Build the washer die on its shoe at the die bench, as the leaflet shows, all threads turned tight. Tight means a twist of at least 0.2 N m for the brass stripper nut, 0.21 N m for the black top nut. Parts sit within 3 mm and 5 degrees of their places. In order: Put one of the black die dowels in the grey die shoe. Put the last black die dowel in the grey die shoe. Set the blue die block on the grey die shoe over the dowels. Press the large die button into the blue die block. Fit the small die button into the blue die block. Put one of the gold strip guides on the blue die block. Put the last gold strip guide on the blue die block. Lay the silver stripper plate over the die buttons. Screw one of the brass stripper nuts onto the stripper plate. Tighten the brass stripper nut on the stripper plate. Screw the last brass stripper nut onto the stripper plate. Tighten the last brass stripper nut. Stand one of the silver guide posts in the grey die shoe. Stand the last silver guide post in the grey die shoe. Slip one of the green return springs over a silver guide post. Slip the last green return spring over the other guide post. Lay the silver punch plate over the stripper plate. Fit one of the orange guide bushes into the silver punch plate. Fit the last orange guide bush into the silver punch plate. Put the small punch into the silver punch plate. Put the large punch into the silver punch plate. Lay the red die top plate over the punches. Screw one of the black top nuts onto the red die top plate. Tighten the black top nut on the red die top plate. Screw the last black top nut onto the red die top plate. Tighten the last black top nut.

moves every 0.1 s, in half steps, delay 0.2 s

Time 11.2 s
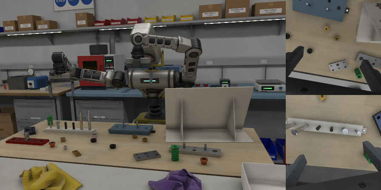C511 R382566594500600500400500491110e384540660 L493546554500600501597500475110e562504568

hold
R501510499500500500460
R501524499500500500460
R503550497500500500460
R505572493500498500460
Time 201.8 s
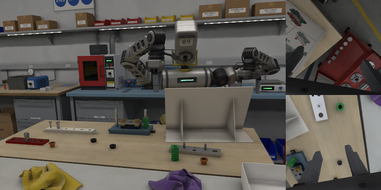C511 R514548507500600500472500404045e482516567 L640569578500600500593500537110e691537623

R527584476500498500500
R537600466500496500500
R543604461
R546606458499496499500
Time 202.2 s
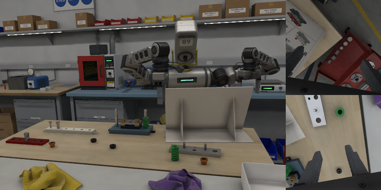C511 R519565501500600501473500404045e484523562 L640569578500600500593500537110e691537623

R546604458
R538602465500498500500
R530596473499498501500
R519572482
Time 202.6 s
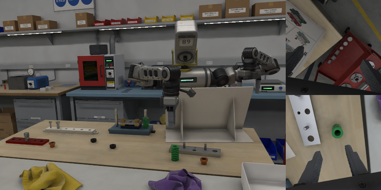C511 R528588493500600501475501403045e494536556 L640569578500600500593500537110e691537623

R510542491
R503518497
R500506500
hold
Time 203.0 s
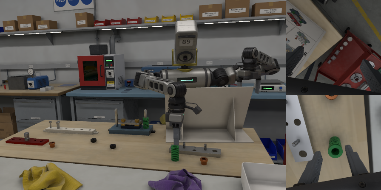C511 R531599490500600500476500403045e498542554 L640569578500600500593500537110e691537623

hold
R492504500 L512490492
R485510498 L528474483
R487522498 L552450468
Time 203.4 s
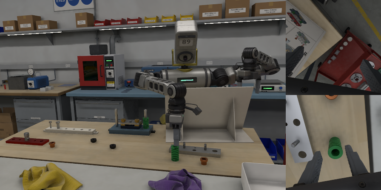C511 R530600490500600500476500403045e497542554 L641568577500600500593500537110e691537623

R494530500 L576432455
R500534500 L585424447e489456497
R500534500 L582428450e483438502
R500524500 L561446466e483448502
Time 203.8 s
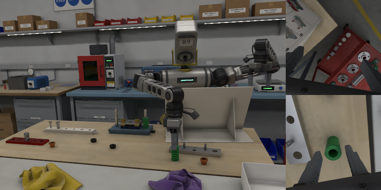C511 R529606490500600500476500403045e496545554 L655555568499600501593501536110e689532622

R500512500500500500460 L536470480e489470499
R500504500500498500460 L516486491e494486500
R500500500500500500469
hold
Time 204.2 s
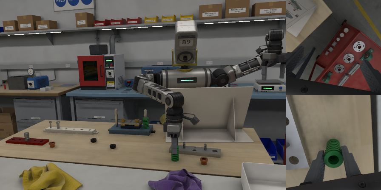C511 R529609490500600500477500403031e496546554 L664547562499600500593500536110e687524622

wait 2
R500498500
R500484500
R500464500
R498434504
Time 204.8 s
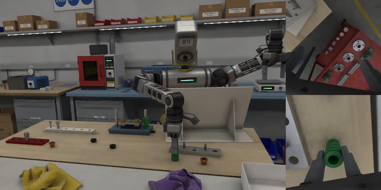C511 R529609490500600500476500403031e496546554 L664547562500600500593500536110e687524622

R494410514500498500500e483446511
R477396537500496500500e449430522
R459394565501496499500
R445398588501496499500 L500500500
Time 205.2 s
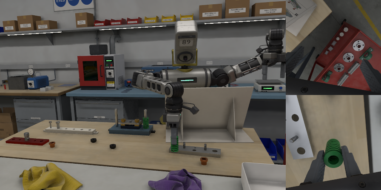C511 R528593492500600500477500403031e491535557 L664547562500600500593500536110e687524622

R437406603500494500500
R436430610501492501500
R436458610503494500500
R434484609503494500500
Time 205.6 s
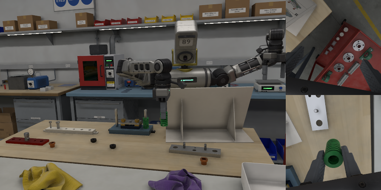C511 R516572512500600499481499402031e468524570 L664547562500600500593500536110e687524622

R436496607501494499500
R439498602501494499500e423522579
R443500592501494501500e437522574
R460502566501496501500e459520553
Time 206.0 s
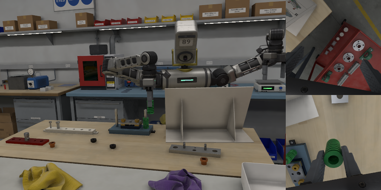C511 R502568536501600499486499401031e449527587 L664547562500600500593500536110e687524622

R478500539503498500500
R491500517503498500500
hold
hold
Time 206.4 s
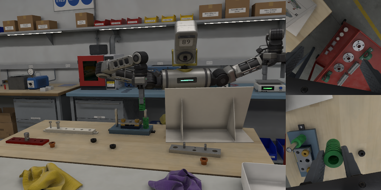C511 R495568549500600500489500401031e443531596 L664547562500600500593500536110e687524622

hold
B500500497
B500500486
B500500471
R499500501 L497500500 B500500456
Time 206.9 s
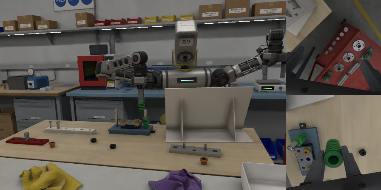C511 R494568549500600500488500401031e442531598 L663547561500600500593500536110e686524620

R497500503 B500500445
L499500499 B500500436
B500500431
L499500499 B500500430
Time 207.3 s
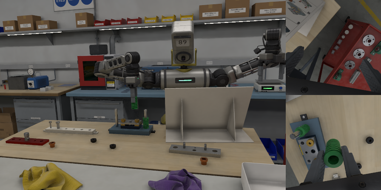C511 R482569560500600500474500403031e436531618 L651547548500600500598500522110e681524600

B500500432
R500498500 B500500438
B500500447
L501500501 B500500458
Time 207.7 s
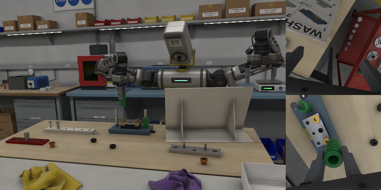C511 R466569579500600500454500411031e434531644 L628547531500600500600500501110e670524577

B500500472
L503500500 B500500488
R503498497 L504500502
hold
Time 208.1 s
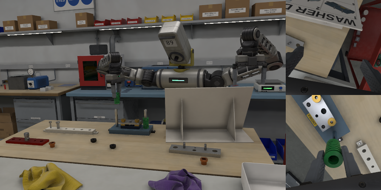C511 R459568590500600500444500417031e435531656 L615547524500600500599500490110e663524567

hold
hold
R499510501
R500520503
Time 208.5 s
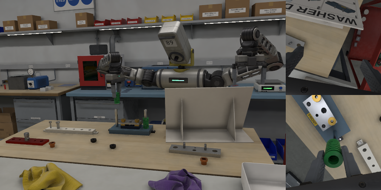C511 R460568590500600500445500417031e435531655 L616547525500600500599500490110e664524567

R498526504
R497524503
R499514501
hold
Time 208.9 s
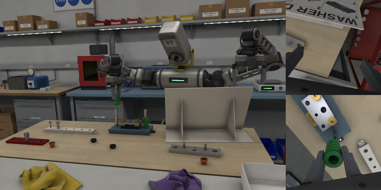C511 R460573590500600500445500417031e434533656 L616547525500600500599500490110e664524567

hold
hold
R499500499
R494502497500502500500
R493504495
